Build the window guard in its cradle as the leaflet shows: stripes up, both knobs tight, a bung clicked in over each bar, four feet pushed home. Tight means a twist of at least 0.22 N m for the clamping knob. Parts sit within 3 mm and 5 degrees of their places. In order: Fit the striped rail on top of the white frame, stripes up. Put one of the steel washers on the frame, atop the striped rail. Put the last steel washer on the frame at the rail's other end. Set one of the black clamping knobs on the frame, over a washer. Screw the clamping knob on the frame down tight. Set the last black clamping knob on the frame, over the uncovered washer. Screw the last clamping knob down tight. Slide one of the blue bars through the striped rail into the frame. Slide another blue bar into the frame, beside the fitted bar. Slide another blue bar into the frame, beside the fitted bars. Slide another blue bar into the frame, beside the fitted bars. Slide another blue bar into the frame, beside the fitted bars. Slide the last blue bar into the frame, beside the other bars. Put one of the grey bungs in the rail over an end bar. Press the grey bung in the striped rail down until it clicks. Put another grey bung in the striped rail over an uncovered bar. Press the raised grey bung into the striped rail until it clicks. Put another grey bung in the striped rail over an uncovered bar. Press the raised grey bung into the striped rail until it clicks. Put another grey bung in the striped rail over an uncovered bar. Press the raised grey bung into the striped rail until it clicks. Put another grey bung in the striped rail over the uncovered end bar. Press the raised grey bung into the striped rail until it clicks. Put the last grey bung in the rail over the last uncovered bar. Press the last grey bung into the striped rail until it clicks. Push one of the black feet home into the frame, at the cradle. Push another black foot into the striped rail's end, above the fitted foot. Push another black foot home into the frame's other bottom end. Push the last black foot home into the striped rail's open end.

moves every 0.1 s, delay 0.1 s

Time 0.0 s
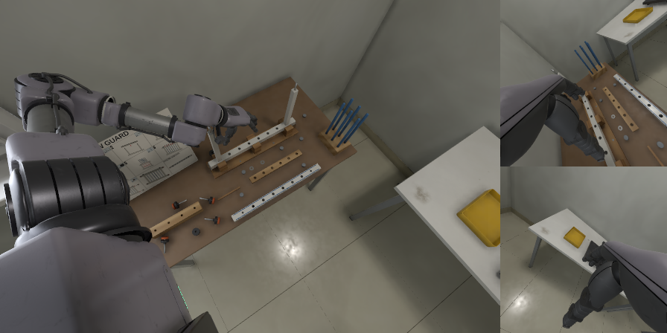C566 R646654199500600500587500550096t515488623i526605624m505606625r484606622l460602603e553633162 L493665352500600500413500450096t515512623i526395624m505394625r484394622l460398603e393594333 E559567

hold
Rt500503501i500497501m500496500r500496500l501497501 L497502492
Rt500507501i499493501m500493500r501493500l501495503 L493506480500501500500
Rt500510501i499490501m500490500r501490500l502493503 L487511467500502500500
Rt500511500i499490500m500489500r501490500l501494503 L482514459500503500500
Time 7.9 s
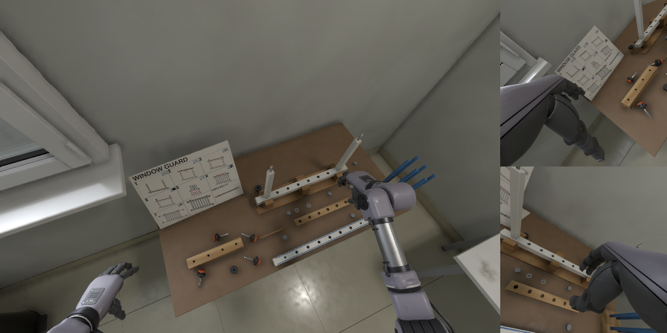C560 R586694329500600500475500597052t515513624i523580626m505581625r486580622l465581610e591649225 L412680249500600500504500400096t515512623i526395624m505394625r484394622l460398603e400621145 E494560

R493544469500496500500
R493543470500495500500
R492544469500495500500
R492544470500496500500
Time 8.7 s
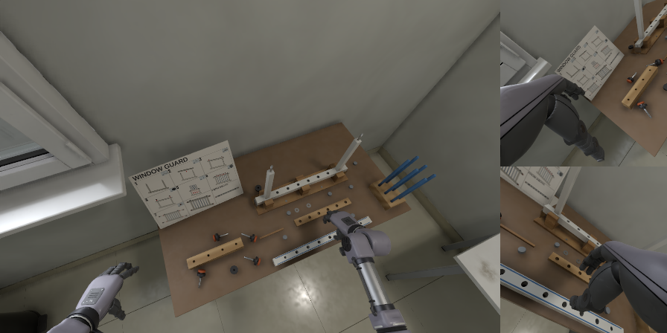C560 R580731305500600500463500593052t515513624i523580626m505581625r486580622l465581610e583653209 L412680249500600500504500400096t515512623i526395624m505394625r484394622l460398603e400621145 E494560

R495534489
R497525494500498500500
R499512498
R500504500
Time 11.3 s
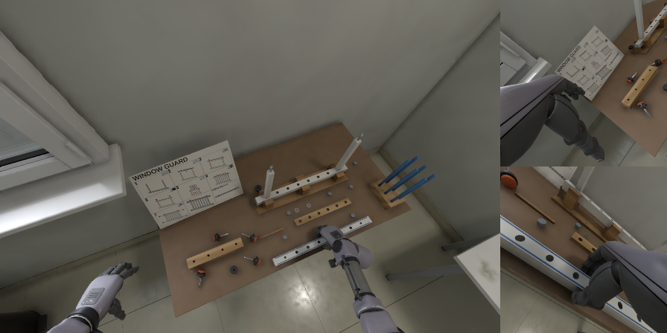C560 R578754302500600500460500592029t515523624i522567625m505567625r487567622l467570610e576654220 L412680249500600500504500400096t515512623i526395624m505394625r484394622l460398603e400621145 E494560

Rt499504500i499495500m500495500r500495500l501495500
Rt500505499i500497499m500499499r500495500l501494500
Rt502520495i499491497m500496498r500497499l501494500
Rt504534488i499484494m500493497r500495498
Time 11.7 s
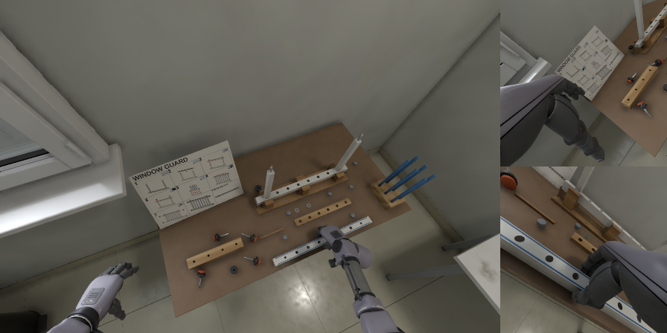C560 R578754302500600500460500592026t515524624i522565625m505565625r488565622l468564610e576654220 L412680249500600500504500400096t515512623i526395624m505394625r484394622l460398603e400621145 E494560

Rt504537485i499482493m500491497r500494498l500497499
Rt504537485i498480493m500489497l500496499
Rl500496499
Rm500489496l500497500
Rl500497500
R500499500
R500490500
R500478502t505537484m500490496l500496499
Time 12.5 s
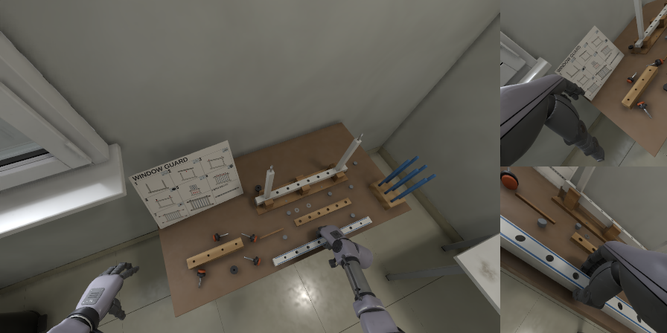C560 R578754302500600500460500592024t515525624i522564625m505564625r488564622l468564610e577654219 L412680249500600500504500400096t515512623i526395624m505394625r484394622l460398603e400621145 E494560

R498466510
R496458519501500499500
R492454528501499499500i498479492l499499500
R491456532
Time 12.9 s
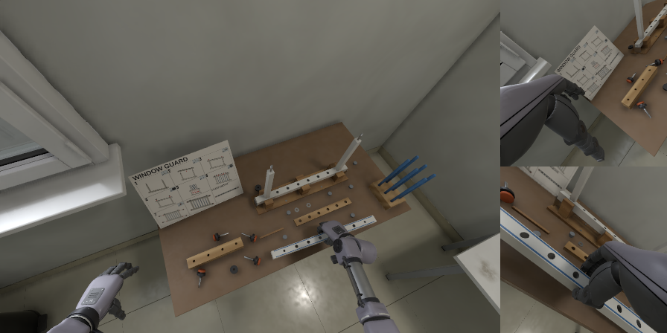C560 R579738308501600500461500592024t517526624i522565626m505564625r488564622l469561609e580652216 L415678252500600500504500400096t515512623i526395624m505394625r484394622l460398603e402619148 E494560

R490456535
R490454535
R491454532500499499500
R491452530
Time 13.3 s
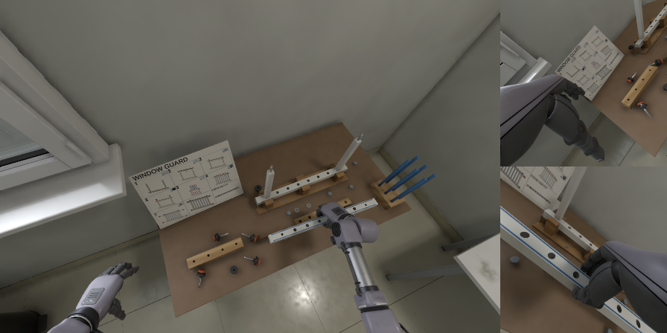C560 R572720321501600500459500591024t517526624i522565626m505564625r488564622l469562609e577654222 L412680249500600500504500400096t515512623i526395624m505394625r484394622l460398603e400621145 E494560

R491449529t502536485r500494498l499499500
R492450526l499499500
R493448524l499499500
R493448523501499499500l499498500
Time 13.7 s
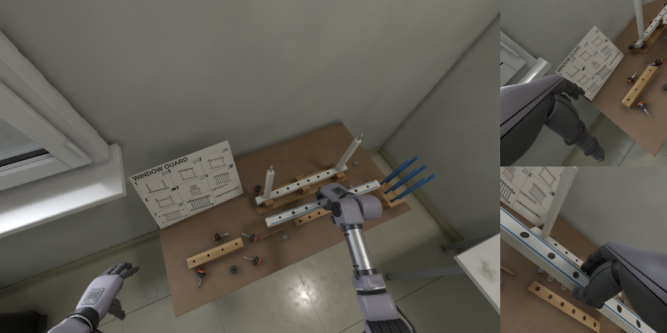C560 R569702331501600500459500591024t516526624i522565626m505564625r488564622l469562609e575652230 L412680249500600500504500400096t515512623i526395624m505394625r484394622l460398603e400621145 E494560

R493447523l499498500
R493448524l499498500
R494447525l499498500
R493448527t502537485l499498499
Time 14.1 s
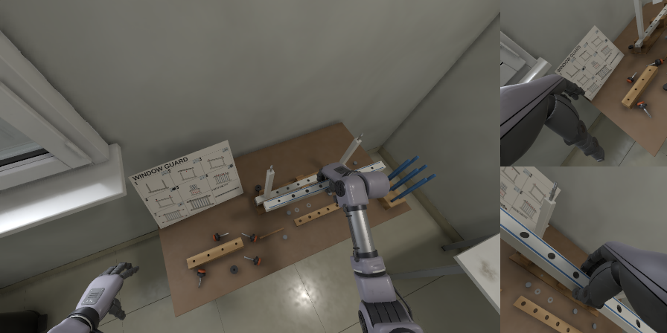C560 R566679342502600501458500591024t516526624i522565626m505564625r488563622l469561610e573649242 L412680249500600500504500400096t515512623i526395624m505394625r484394622l460398603e400621145 E494560

R492451530l499498499
R491457534500499499500l499498500
R491465540l498500500
R490475542l498499500
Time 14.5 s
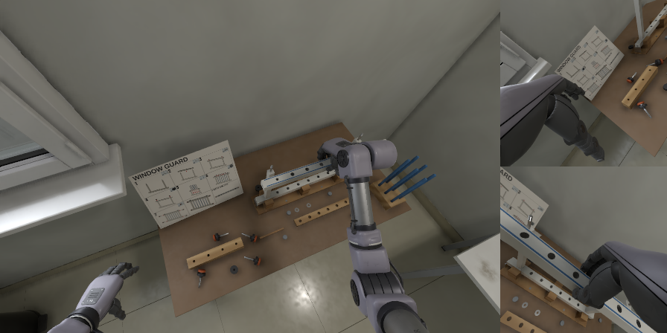C560 R562663353503600501458500591024t516526624i522565626m505564625r488563622l469561609e568641259 L412680249500600500504500400096t515512623i526395624m505394625r484394622l460398603e401621145 E494560

R491487536l498498500
R494496526l498499500
R497501513t502537485l498499500
Rl498498500
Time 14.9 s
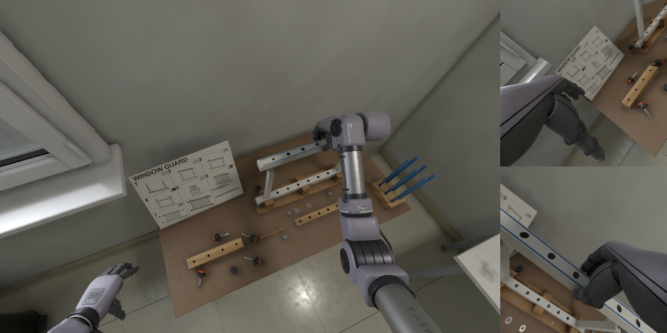C560 R559659366503600501457500590024t516526624i522565626m505564625r488564622l469562609e563634268 L412680249500600500504500400096t515512623i526395624m505394625r484394622l460398603e401621145 E494560

Rl498498500
Rl498498500
Rl498498499
Rl498498499
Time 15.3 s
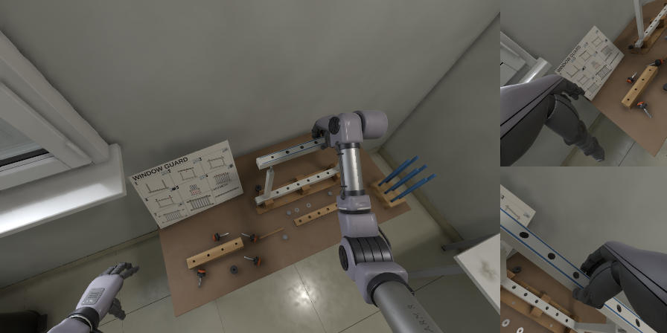C560 R559659366503600501458500591024t516526624i522565626m505564625r488563622l469562609e563634268 L412680249500600500504500400096t515512623i526395624m505394625r484394622l460398603e400621145 E494560

Rl498498500
Rl498500500
Rl498500500
Rl498499500
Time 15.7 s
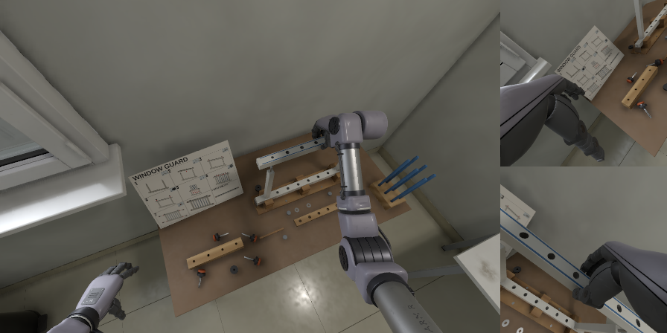C560 R559659366503600501458500591024t516526624i522565626m505564625r488564622l469562609e563634268 L412680249500600500504500400096t515512623i526395624m505394625r484394622l460398603e400621145 E494560

Rt502537485l498499500
Rl497499500
R501498501l498499500
Rl497499500
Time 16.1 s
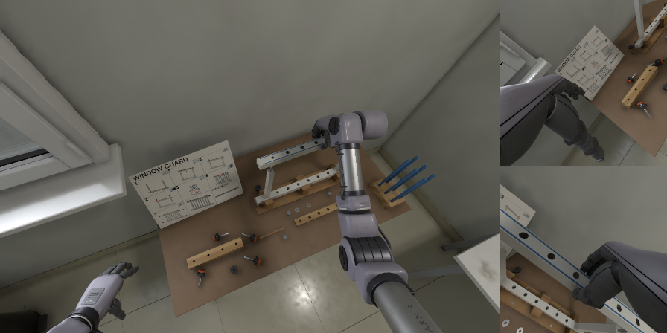C560 R559659366503600501458500591024t516526624i522565626m505564625r488564622l469562609e563634268 L412680249500600500504500400096t515512623i526395624m505394625r484394622l460398603e400621145 E494560

Rl497499500
Rl497499500
Rl497499500
Rl497499500
R500501501l497499500
R500506500l497499500
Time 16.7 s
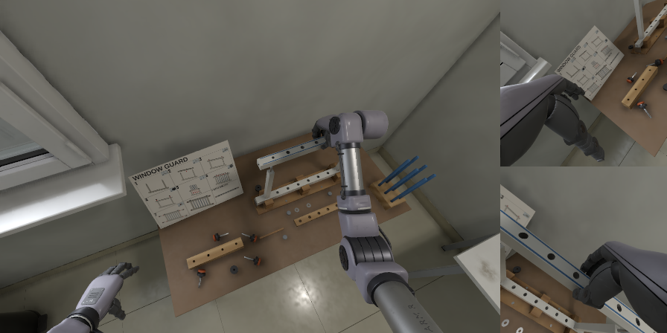C560 R559659367503600501458500591024t516526624i522565626m505564625r488564622l469563609e563634269 L412680249500600500504500400096t515512623i526395624m505394625r484394622l460398603e400621145 E494560

R500510499500499500500l497499500
R499512499500499501500l497499500
R500510500l497499500
R500508500l497499500
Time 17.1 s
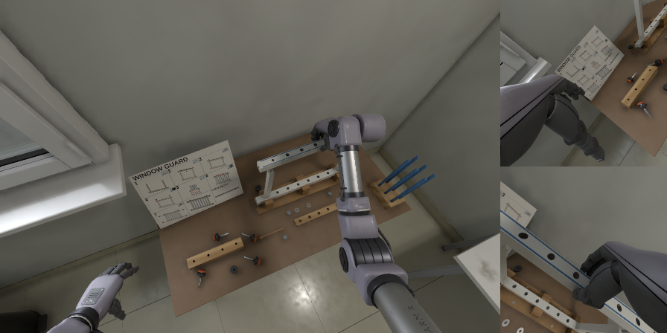C560 R559663366502600501457500590024t515526624i522565626m505565625r488564622l469563609e563635267 L412680249500600500504500400096t515512623i526395624m505394625r484394622l460398603e400621145 E494560

R500506500l497499500
R500505500l497499500
R500503501l497499500
Rl497499500
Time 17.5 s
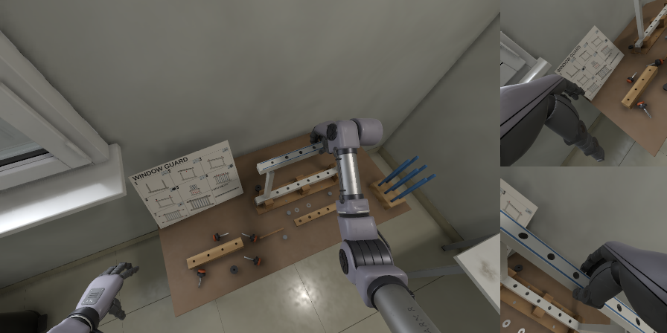C560 R559666366502600501457500590024t515526624i522565626m505565625r488564622l469563609e563635267 L412680249500600500504500400096t515512623i526395624m505394625r484394622l460398603e400621145 E494560

Rl497499500
Rl497499500
Rl496499500
R500503500l496499500
R500510500l496499500
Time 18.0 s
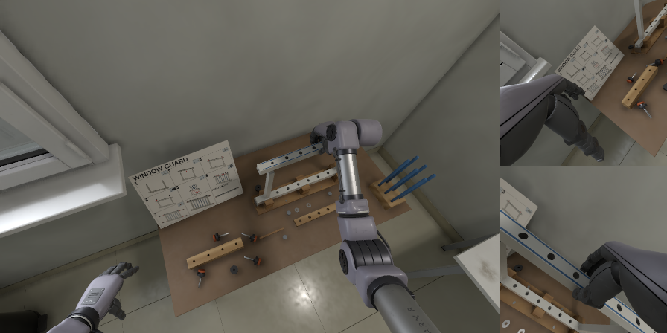C560 R559668366502600501457500590024t515526624i522565626m505565625r488564622l469563609e563635267 L412680249500600500504500400096t515512623i526395624m505394625r484394622l460398603e400621145 E494560

R500516500l496499500
R500517501l496499500
R500515501l496499500
R500511500l496499500
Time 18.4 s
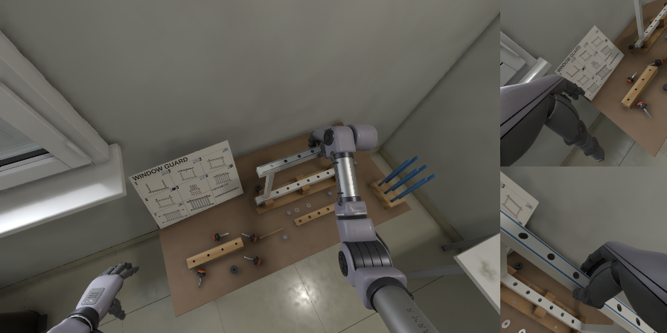C560 R559675366502600501457500590024t515526624i522565626m505565625r488564622l469563609e563636266 L412680249500600500504500400096t515512623i526395624m505394625r484394622l460398603e400621145 E494560

R500506500l496499500
Rl496499500
Rl496499500
Rl496499500
Rl496499500
R500499500l496499500
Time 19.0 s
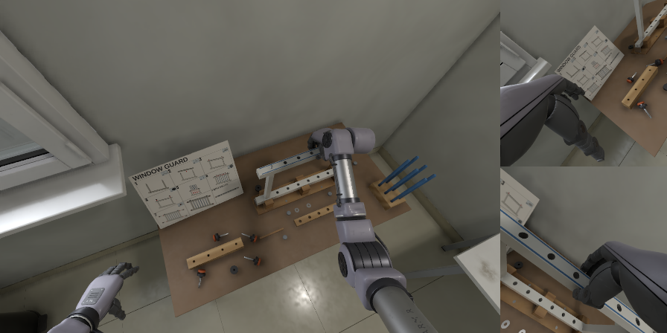C560 R559675366502600501457500590024t515525624i522565626m505564625r488564622l469562609e563636265 L412680249500600500504500400096t515512623i526395624m505394625r484394622l460398603e400621145 E494560

Rl496499500
Rl500498500
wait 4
R500499500
R500500500t501527491i499485495m500492497r500496499
Rt500508498i500496499m500498499r500499500
Rt500499500i500501500m500501500r500501500l500501500
hold
Ri500501500m500501500r500501500l500502500
Rt500500499i500501500m500501500r500501500
Rt500498500i500503500m500503500r500503500l499504500
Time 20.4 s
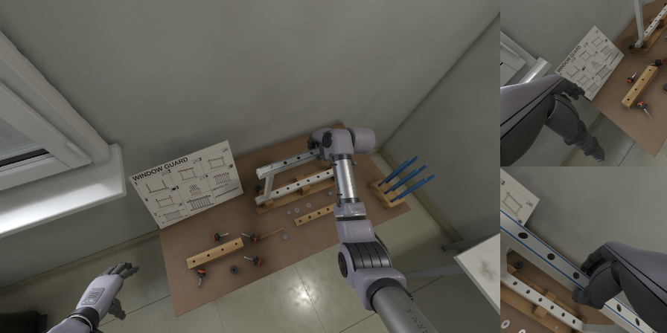C560 R559675366502600501457500590029t516523624i522567626m505567626r488566622l468564609e563636265 L412680249500600500504500400096t515512623i526395624m505394625r484394622l460398603e400621145 E494560

Rt500495500i501507500m500506500r499508500l498509500
Rt499493500i501508500m500509500r499510499l498510500
Rt499496500m500506500l498509500
hold
